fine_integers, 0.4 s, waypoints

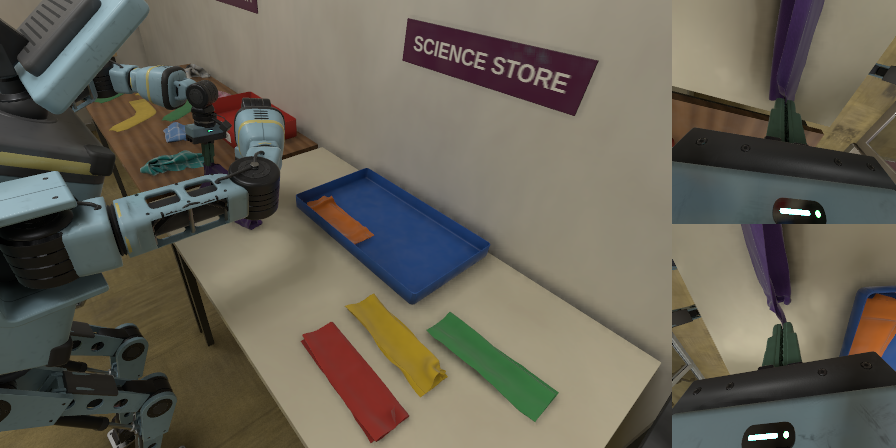R 546 -26 140, -11 -1 -99, 99 10 -11, 2. L 515 216 125, -12 -4 -99, -99 -8 12, 2. Base. Camera 105 -842 714, 53 58 -62, 75 -66 2
54556,-2591,14025,-20549,-22731,1273,174,51528,21607,12468,22278,-20486,-885,216,0,0,0

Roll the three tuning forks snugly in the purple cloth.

57660,-2285,12125,-20518,-22732,1332,285,54202,21918,10929,22315,-20326,-928,278,1,-4,0
